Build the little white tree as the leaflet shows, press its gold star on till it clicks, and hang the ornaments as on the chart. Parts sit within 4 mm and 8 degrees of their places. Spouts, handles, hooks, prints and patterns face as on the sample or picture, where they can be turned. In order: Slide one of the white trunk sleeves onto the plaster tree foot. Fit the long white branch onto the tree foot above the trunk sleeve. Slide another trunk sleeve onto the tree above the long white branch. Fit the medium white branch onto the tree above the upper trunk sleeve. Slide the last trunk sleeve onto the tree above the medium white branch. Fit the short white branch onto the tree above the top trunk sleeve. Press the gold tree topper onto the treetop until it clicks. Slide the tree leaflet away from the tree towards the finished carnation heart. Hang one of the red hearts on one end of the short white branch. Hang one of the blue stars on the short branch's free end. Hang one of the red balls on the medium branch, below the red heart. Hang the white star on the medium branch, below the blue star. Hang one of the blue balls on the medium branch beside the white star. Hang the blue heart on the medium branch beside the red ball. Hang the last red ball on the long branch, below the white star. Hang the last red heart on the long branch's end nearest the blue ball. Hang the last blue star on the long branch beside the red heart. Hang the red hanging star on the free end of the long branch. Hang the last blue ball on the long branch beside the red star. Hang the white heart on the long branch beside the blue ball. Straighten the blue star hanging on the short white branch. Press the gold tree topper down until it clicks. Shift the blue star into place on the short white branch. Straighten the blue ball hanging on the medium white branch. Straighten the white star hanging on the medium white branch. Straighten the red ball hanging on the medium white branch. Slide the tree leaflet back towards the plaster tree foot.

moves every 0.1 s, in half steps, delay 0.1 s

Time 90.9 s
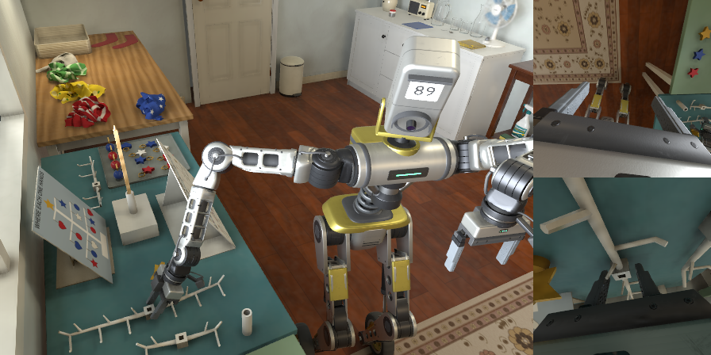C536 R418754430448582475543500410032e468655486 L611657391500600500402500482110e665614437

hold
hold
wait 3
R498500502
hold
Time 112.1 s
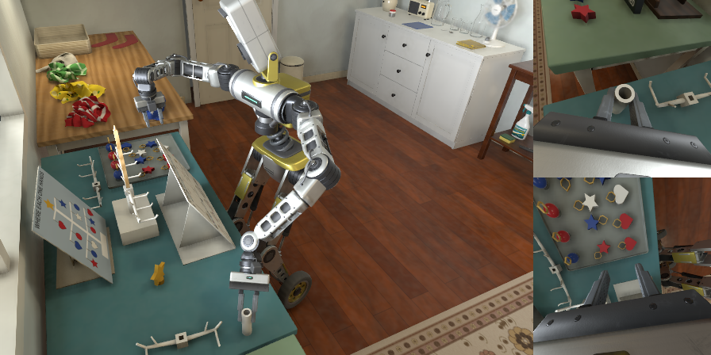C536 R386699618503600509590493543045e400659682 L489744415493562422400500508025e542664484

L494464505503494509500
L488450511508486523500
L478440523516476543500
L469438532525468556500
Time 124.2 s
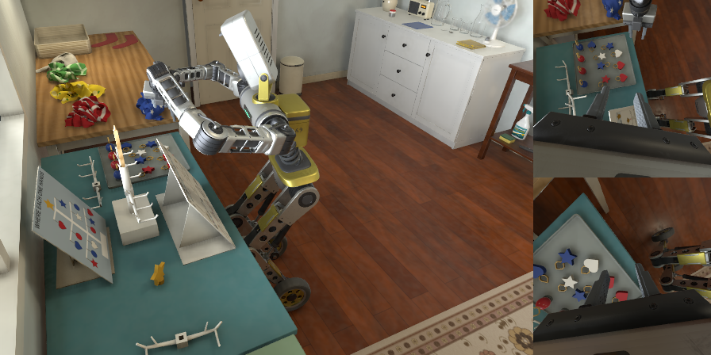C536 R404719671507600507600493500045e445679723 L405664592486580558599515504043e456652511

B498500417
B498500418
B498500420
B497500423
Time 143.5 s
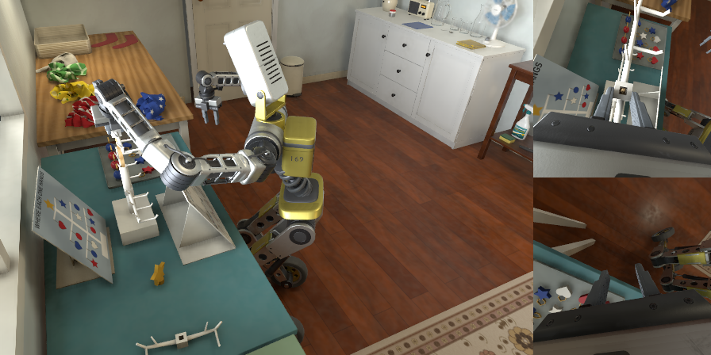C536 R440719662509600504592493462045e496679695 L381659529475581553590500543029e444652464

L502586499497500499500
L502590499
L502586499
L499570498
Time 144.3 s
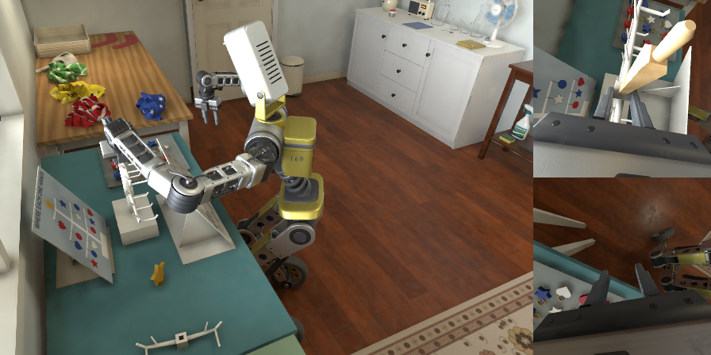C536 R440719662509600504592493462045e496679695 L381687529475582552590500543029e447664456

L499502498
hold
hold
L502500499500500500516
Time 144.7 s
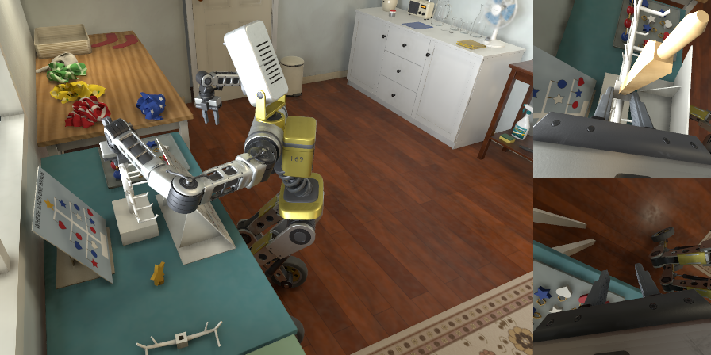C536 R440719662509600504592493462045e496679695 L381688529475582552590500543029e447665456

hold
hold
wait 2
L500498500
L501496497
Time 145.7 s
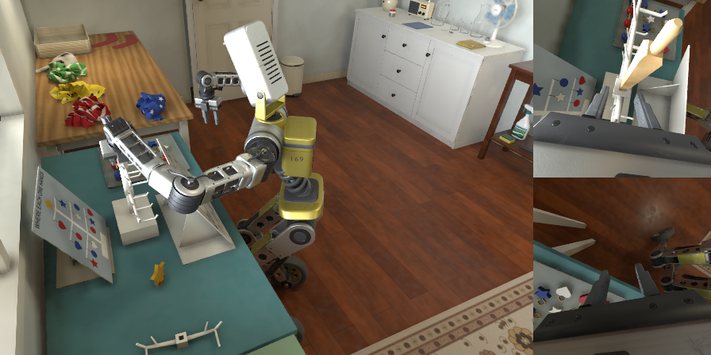C536 R440719662509600504592493462045e496679695 L382685526475582552591501542045e448664456

L503448442471538522500
L499454436461552528507
L496466430456560528500
L495476424455564526500
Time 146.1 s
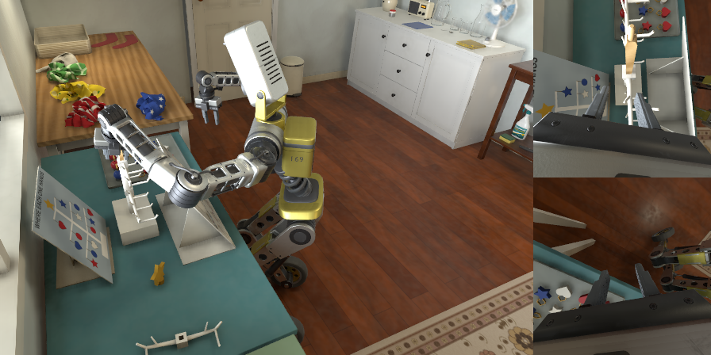C536 R440719662509600504592493462045e496679695 L382674515475587542597521515045e450659456

L496488419454566525500
L497498416455566522500
L500508414456568519500
L501518411454570516500
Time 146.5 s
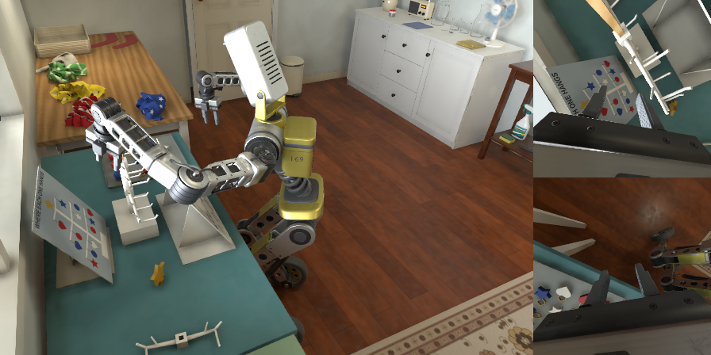C536 R440719662509600504592493462045e496679695 L382671498474594524585534460052e450657456

L500526409454570513500
L499532408454570509500
L500538405455570506500
L501544404455572503500
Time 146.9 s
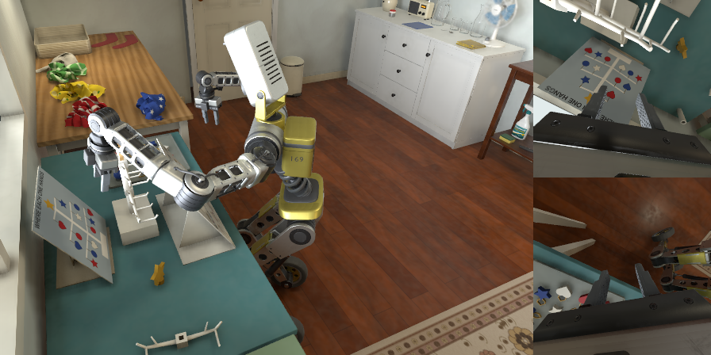C536 R440719662509600504592493462045e496679695 L382676478472596505550519415052e455660452

L501550404454572501500e538518473
L501554404452570498500
L504556405453570495500
L503562403454570492500
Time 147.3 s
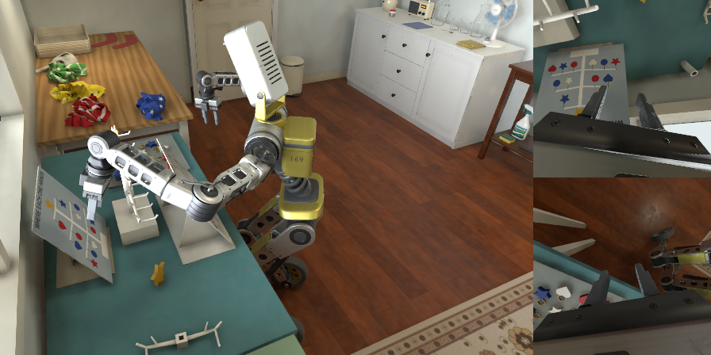C536 R440719662509600504592493462045e496679695 L382686458470595488500487401052e462664447

L503564403453570488500
L501564404452568486500
L502564406451568485500
L505566406450566483500
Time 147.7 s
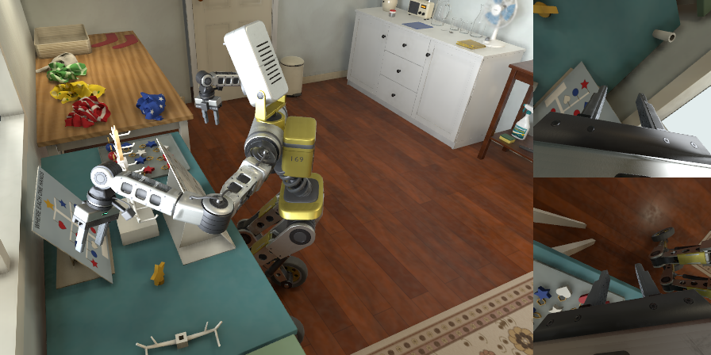C536 R440719662509600504592493462045e496679695 L382700437467590472451458423052e469670442

L503566407450564478500
L503564410449564477500
L504562412448562475500
L505560414449560472500
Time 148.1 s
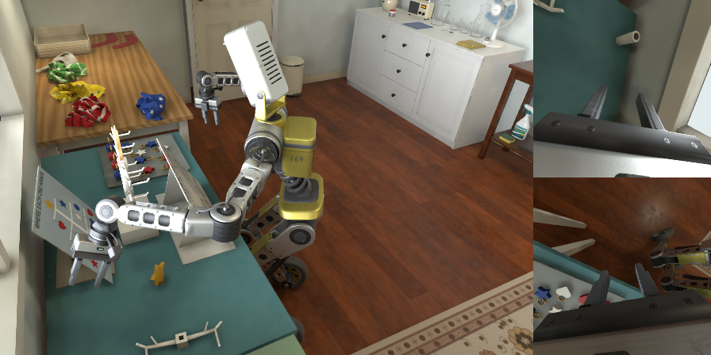C536 R440719662509600504592493462045e496679695 L383714417463582457418449474052e476675440

L503556419447558469500
L503552422447554469500
L504546428448550468500
L504538435451546468500
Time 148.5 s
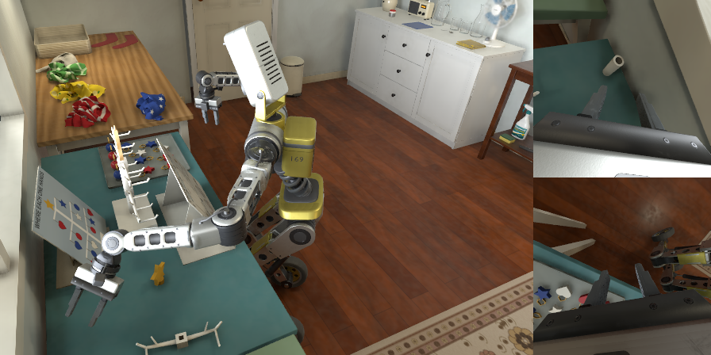C536 R440719662509600504592493462045e496679695 L384726399458571443409469528052e478677439

L501526455461534474500
L500516472475520482500
L498506489489510493500
L501502497
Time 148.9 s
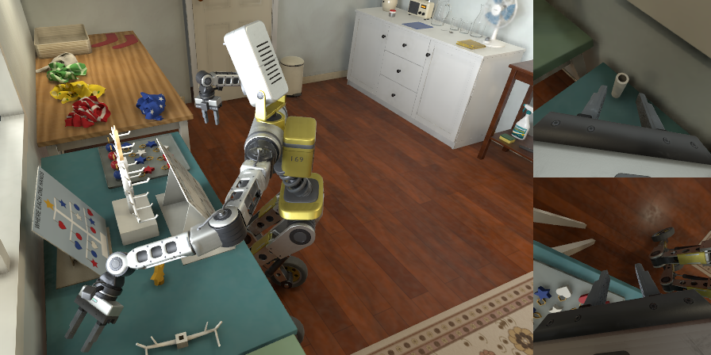C536 R440719662509600504592493462045e496679695 L384733389456562436417499556052e476678440

L502500499
hold
hold
L497504495
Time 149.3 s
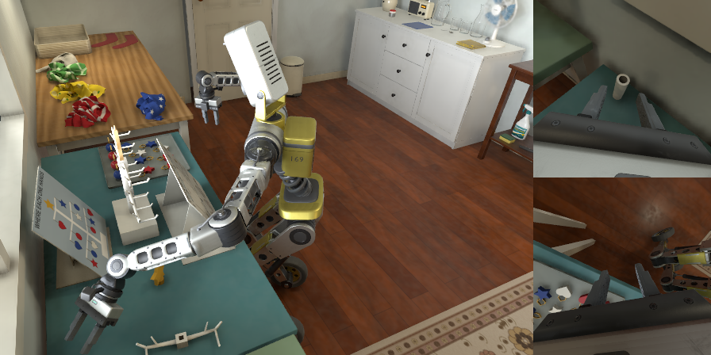C536 R440719662509600504592493462045e496679695 L384733388455562435418500557052e477678440

L494512490
L488524479
L482532473e456500512
L479536468
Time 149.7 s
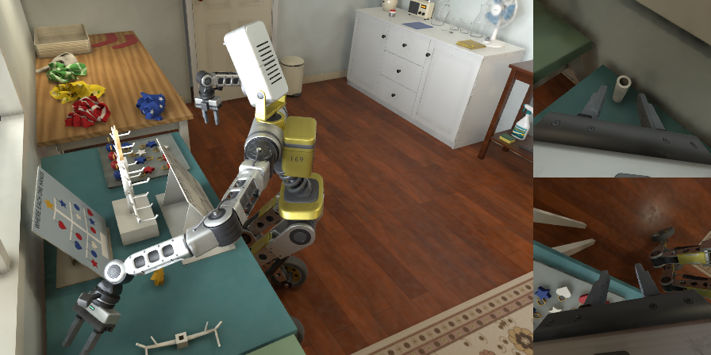C536 R440719662509600504592493462045e496679695 L383736385455562435418500557052e473679441

L479532468
L485528474
L486518480
L491510489
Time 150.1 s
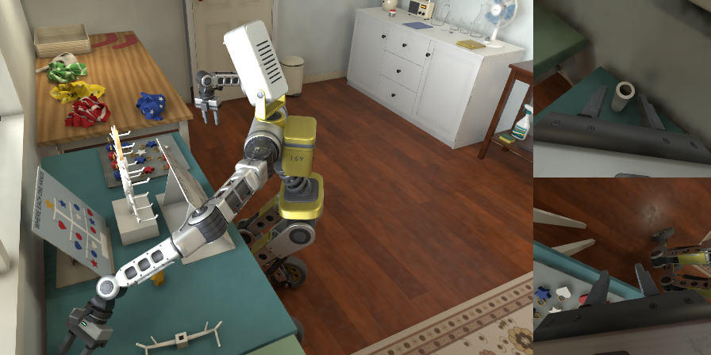C536 R440719662509600504592493462045e496679695 L379743379455562435418500557052e463681445

L494506494
hold
hold
hold
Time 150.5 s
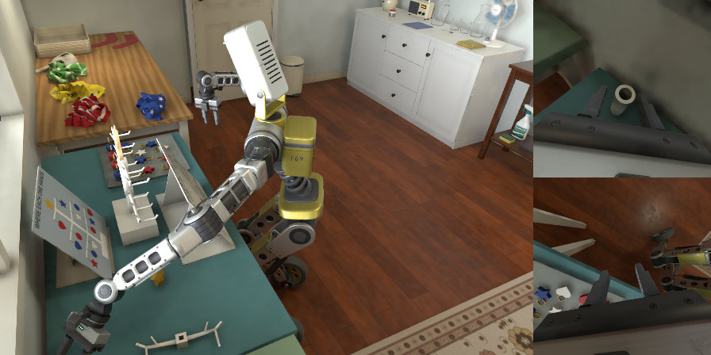C536 R440719662509600504592493462045e497679695 L377744378455562435418500557052e460682447

L500500500500500500460
L500500500500500500460
L500500500500500500460
hold
hold
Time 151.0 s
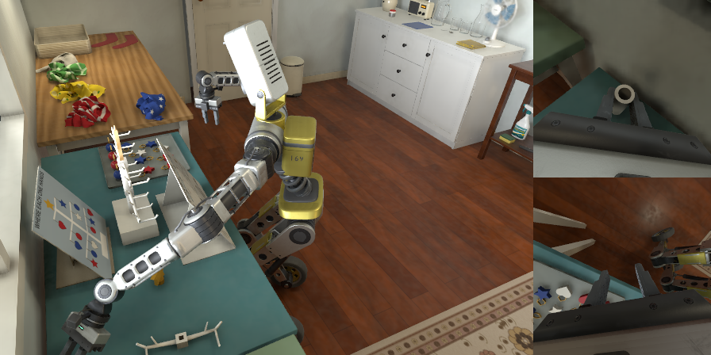C536 R440719662509600504592493462045e496679695 L377744378455562435418500557025e460682447

hold
L501492502
L502480503
L500456512501506497500
L498434529502512496500
L497416550504520495500
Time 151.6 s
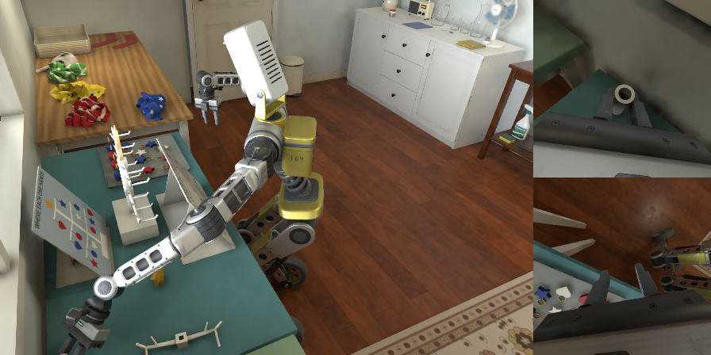C536 R440719662509600504592493462045e496679695 L378739379454562436419500558025e463680445

L497406569504526495500
L498406583503528494500
L499408589503526494500
L497410593504526495500
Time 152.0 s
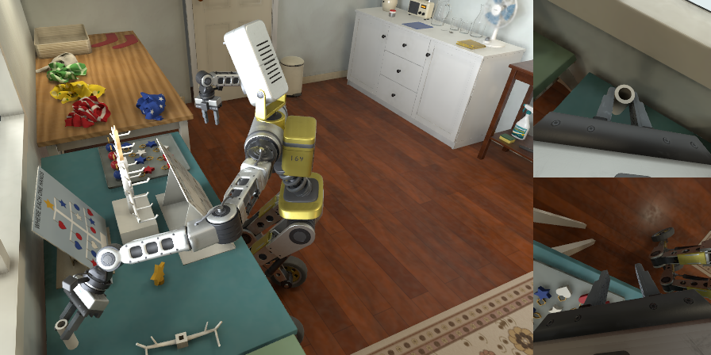C536 R440719662509600504592493462045e496679695 L377720392447566446430501571025e476676440

L498412594504524495500
L497414597502524496500
L498414599503522498500
L498416599503522498500
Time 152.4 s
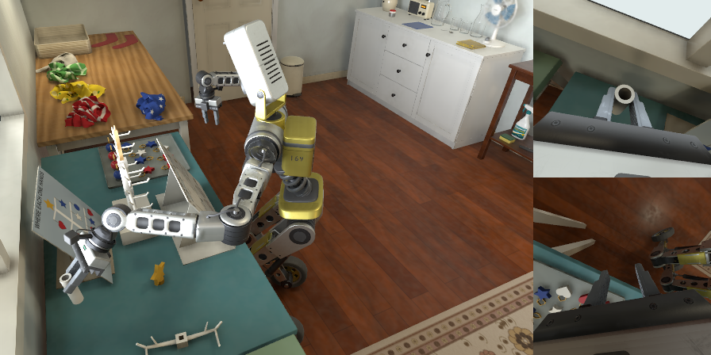C536 R440719662509600504592493462045e496679695 L377701412440568458444502583025e481675439

L497418602503522498500
L497420604503522498500
L498420603502520499500
L498422603502520499500
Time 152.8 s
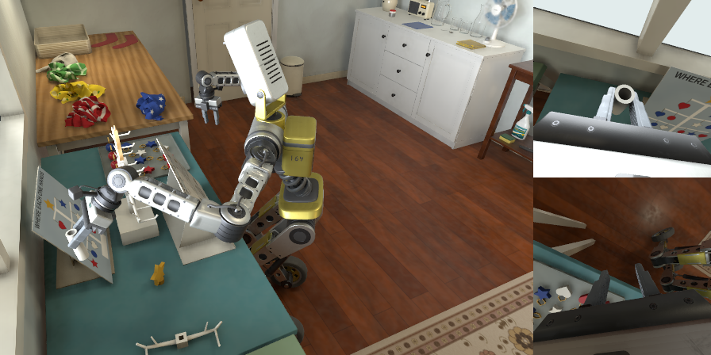C536 R440719662509600504592493462045e496679695 L377683434435570469458500591025e478673439

L499424605502520499500e465462516
L499426605502522499500
L499422605501522502500
L499426608501522502500
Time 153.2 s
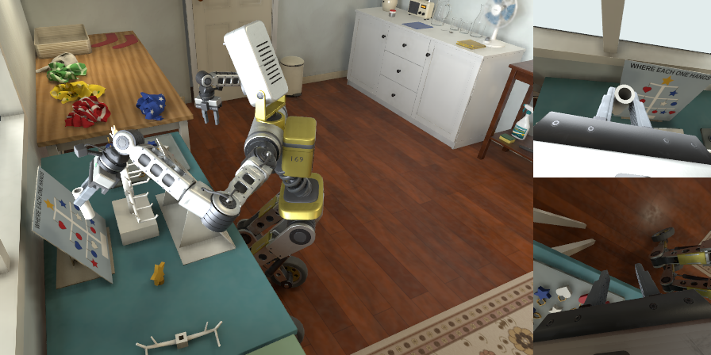C536 R440719662509600504592493462045e496679695 L377667456432570480472500596025e471666442

L499428608501522502500
L500430609501522502500
L501432611501522502500
L500436614502524503500e466448541
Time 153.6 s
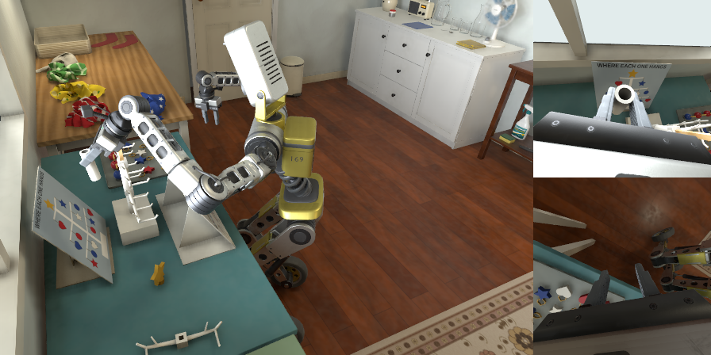C536 R440719662509600504592493462045e496679695 L377651479429569492488499599025e462656449

L500438614500526504500
L501442616501528506500
L499450621501530506500
L499462621501532509500
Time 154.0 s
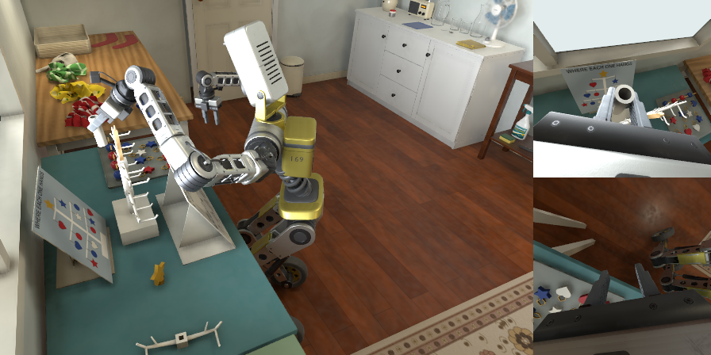C536 R440719662509600504592493462045e496679695 L377638504426567506507499600025e454646458

L501474616501534509500
L501486588501528509500
L500496556501520506500
L502502527
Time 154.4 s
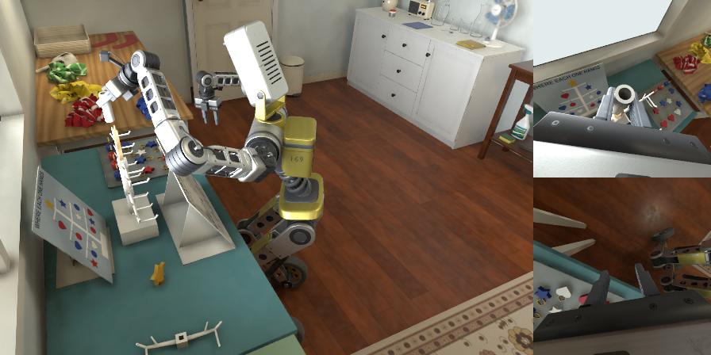C536 R440719662509600504592493462045e496679695 L377632527426563523529500596025e448641467

L501502509501504502500
hold
hold
L499504498
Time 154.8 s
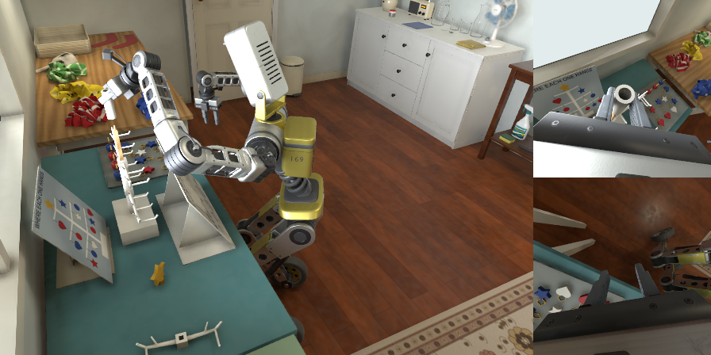C536 R440719662509600504592493462045e496679695 L377632531426562527534500594025e448642467

L500510500
L502522499
L502530499e507510484
L500538500
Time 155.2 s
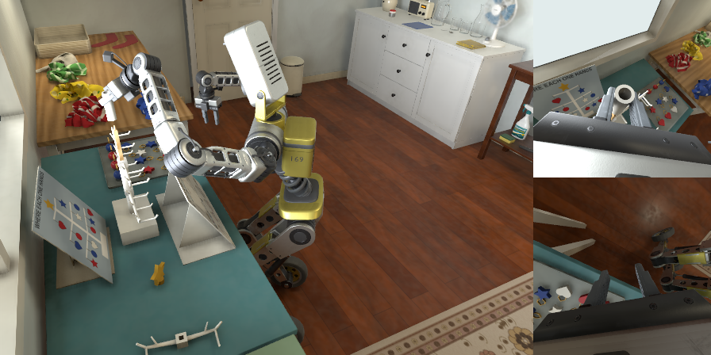C536 R440719662509600504592493462045e496679695 L377634531426561527534500594025e448643466

L500540500
L500550500
L500556500
L500572500
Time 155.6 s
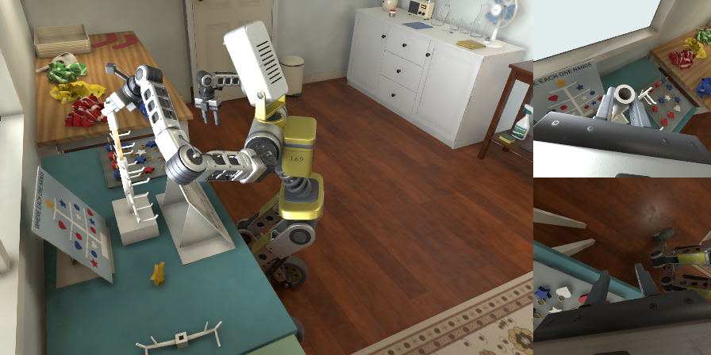C536 R440719662509600504592493462045e496679695 L377643531426561527534500594025e449647463

L499582498
L501588497
L500584500
L500566500
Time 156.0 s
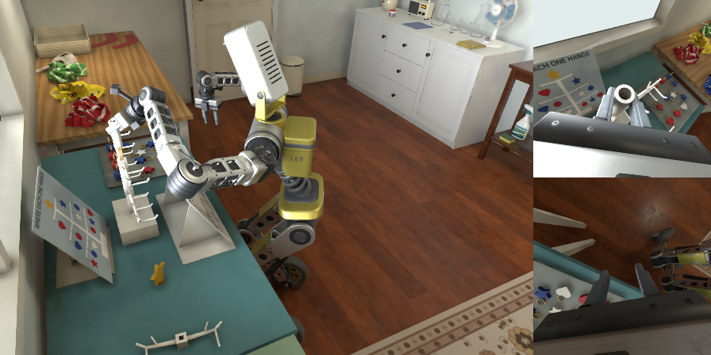C536 R440719662509600504592493462045e496679695 L377660531426561527534499594025e450654458

L500544500e507510491
L500526500
L500512500
hold
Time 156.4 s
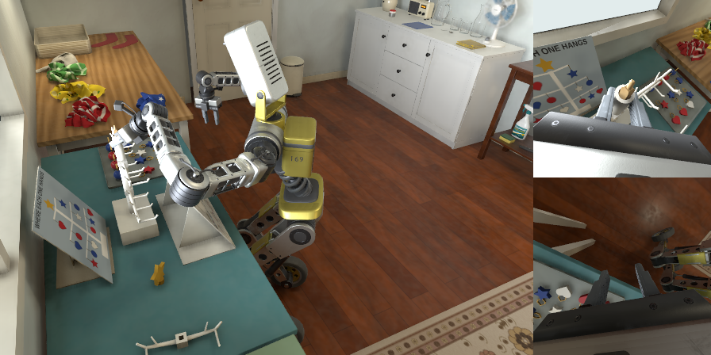C536 R440719662509600504592493462045e496679695 L377670531426561527534500594025e451658455

hold
hold
L500500500500500500518
hold
hold
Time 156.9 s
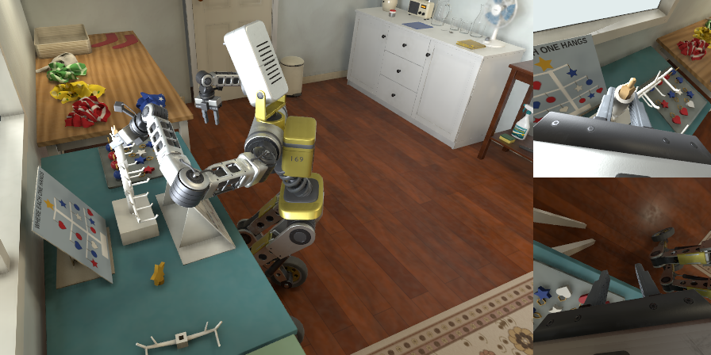C536 R440719662509600504592493462045e496679695 L377671531426562527534500594036e451658455

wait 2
L500498500
L508494498
L518486494
L532478483502496496500
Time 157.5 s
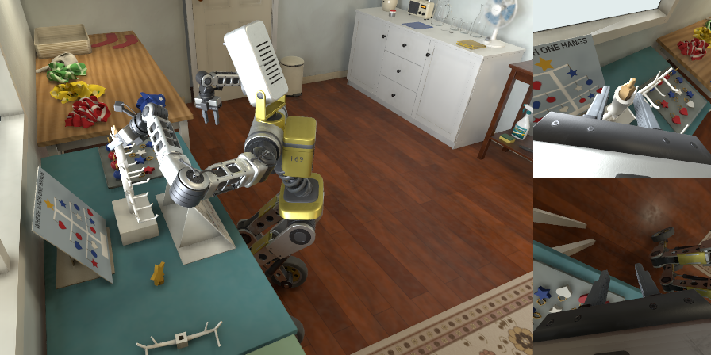C536 R440719662509600504592493462045e496679695 L378671531426562527534500594043e451658455

L547472473508490490500
L561478457518478483500
L568492439530464473500
L567510421537452464503
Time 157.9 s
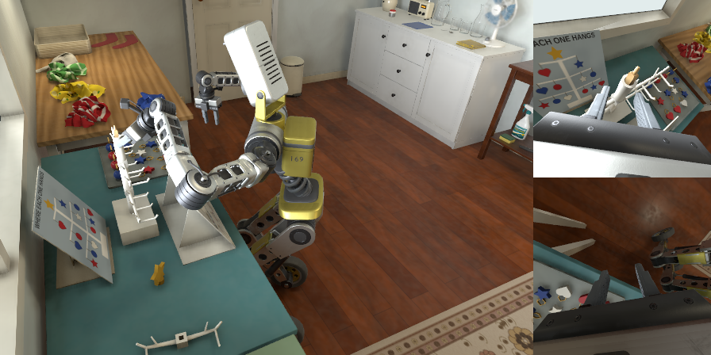C536 R440719662509600504592493462045e496679695 L387666525428565525525491596043e457658451

L563524410541444459500
L559534403541440459500
L557544399539438460500
L551552398536436463500
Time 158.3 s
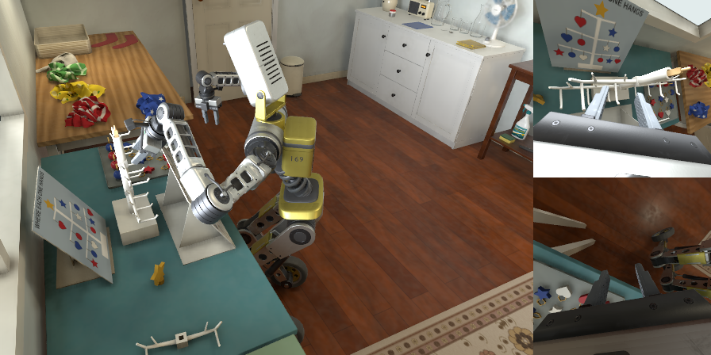C536 R440719662509600504592493462045e496679695 L401669506439576519482462591046e469664444

L546556396533436462500
L541560397531436463500
L538562396530434464500
L537564397526432466500
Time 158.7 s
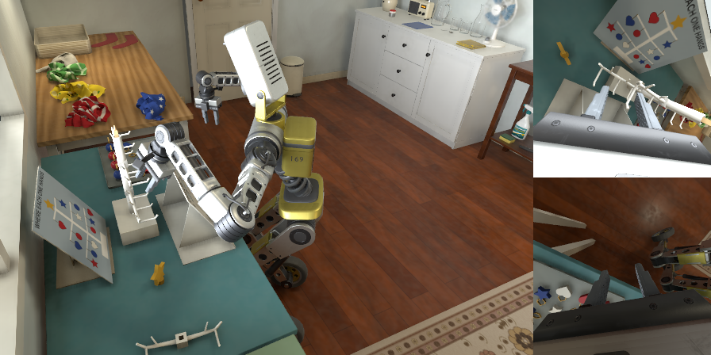C536 R440719662509600504592493462045e496679695 L411681484453587515433454559046e483674438

L535566398524432465500e550536498
L533566399521432464500
L530568401519430465500
L531570403515428466500
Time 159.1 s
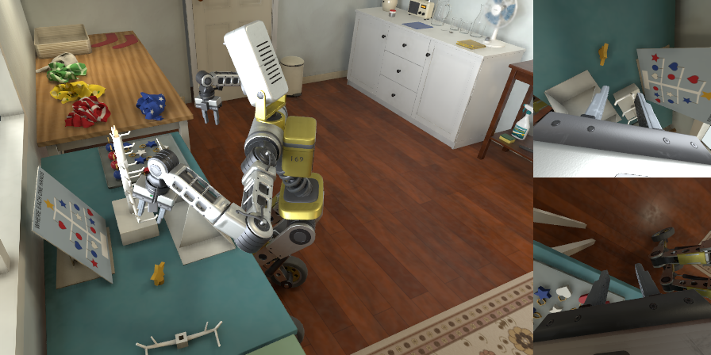C536 R440719662509600504592493462045e496679695 L419695463470594513405469509046e494681437

L529568404513428467500
L527568408510428466500
L525568413506428464500
L525564416502428464500e484498500
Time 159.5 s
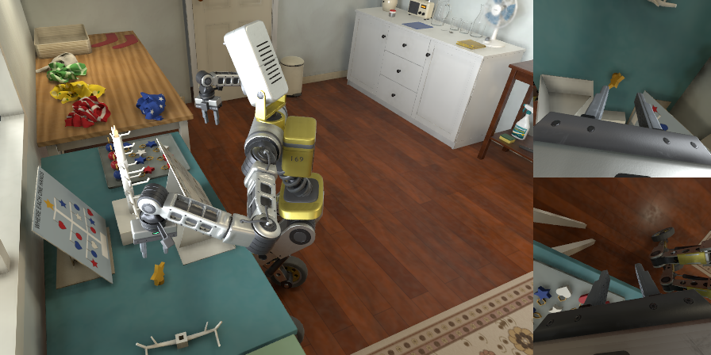C536 R440719662509600504592493462045e496679695 L425710442488599512411495455046e499682437

L522562420499428466500
L522560424496428465500
L523558428493428465500
L520554432489430465500
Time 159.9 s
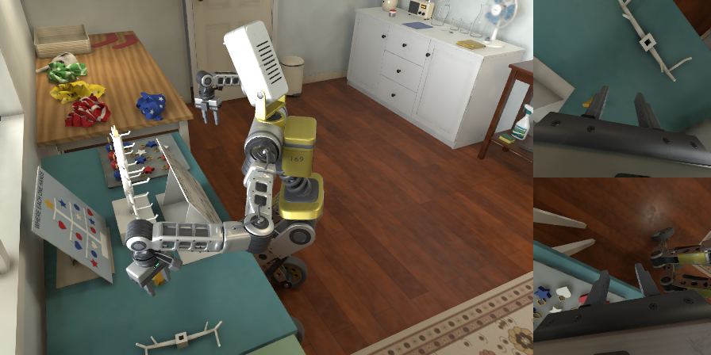C536 R440719662509600504592493462045e496679695 L430724425509599512448515416046e494680437

L519552438486430464500
L519548445481434465500
L518544452480438466500
L514534461481448472500
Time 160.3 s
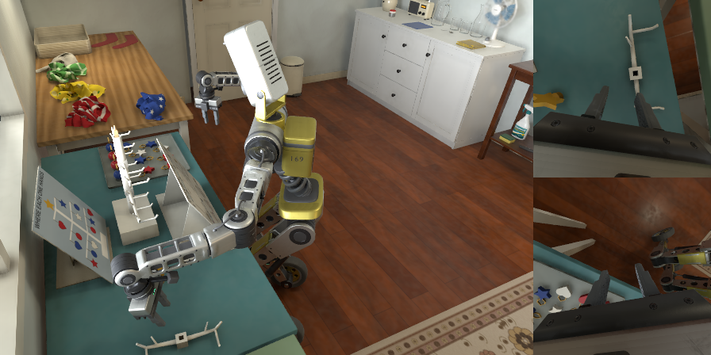C536 R440719662509600504592493462045e496679695 L435735411529595513501513401046e482677438

L510522473486464480500
L505512485491480489500
hold
hold
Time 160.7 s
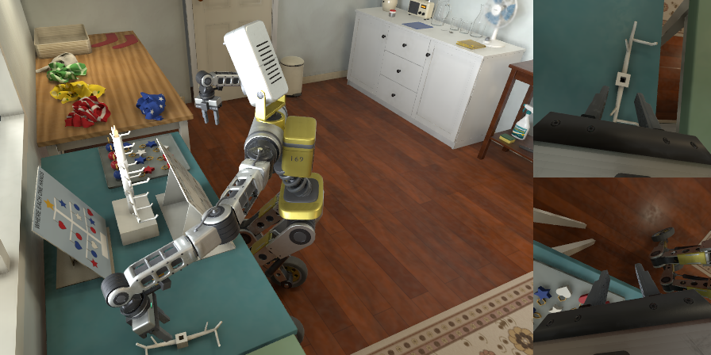C536 R440719662509600504592493462045e496679695 L437740405540591513531500405046e471678441

hold
L504506502
L508516502
L516532504
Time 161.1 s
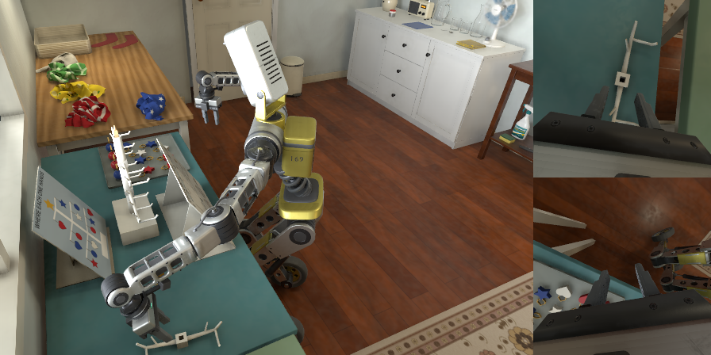C536 R440719662509600504592493462045e496679695 L438741405540591513531500405046e472678441

L520544507
L523550507
L522548506
L519540505
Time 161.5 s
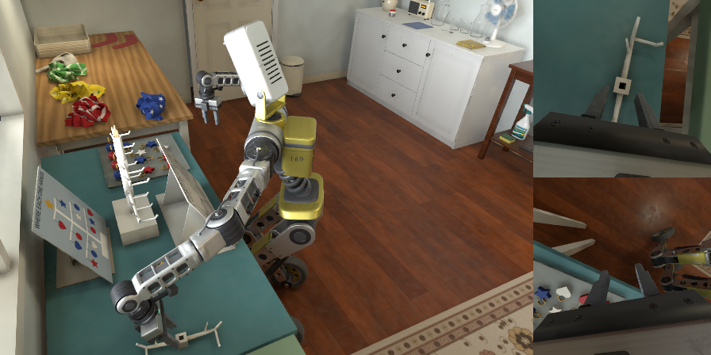C536 R440719662509600504592493462045e496679695 L442749406540591513531500405046e475679440

L514530504
L508518502
L504508502
hold
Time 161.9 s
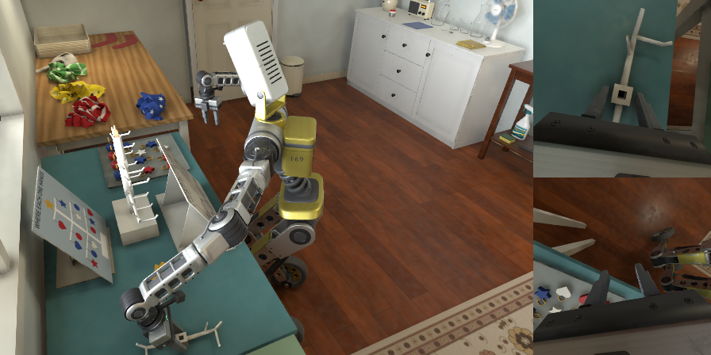C536 R440719662509600504592493462045e496679695 L445756407540591513531500405046e477680440

L500502500
hold
L500500500500500500460
L500498500500500500460
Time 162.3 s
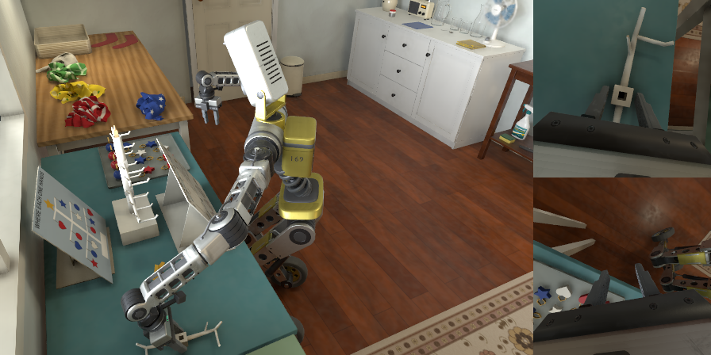C536 R440719662509600504592493462045e496679695 L445757407540591513531500405046e477680440

L500500500500500500468
L500500500
hold
hold
L500492500
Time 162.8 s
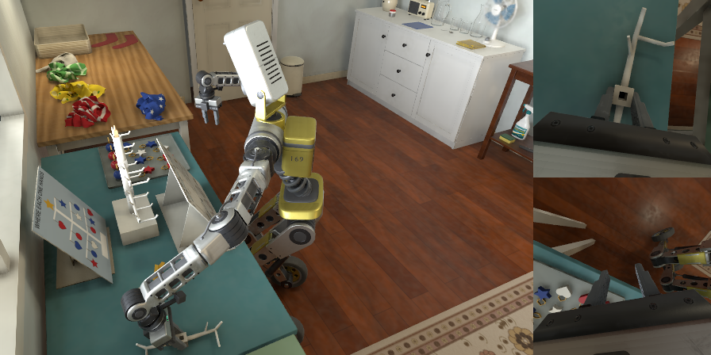C536 R440719662509600504592493462045e496679695 L445757407540591513531500405029e477680440

L500482500
L498462504501496502500
L490442511501492506500
L477426528504482514500
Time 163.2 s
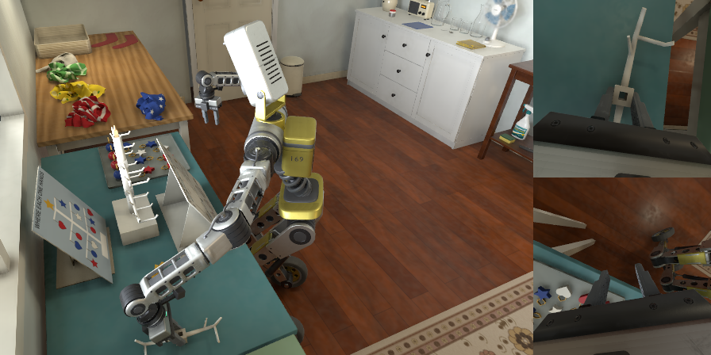C536 R440719662509600504592493462045e496679695 L444751408539591514533500406029e479679439

L463420547506470522500
L454416564508462525500
Re502500499 L450414573510460524500e542510496
L449412579509462520500e528512500
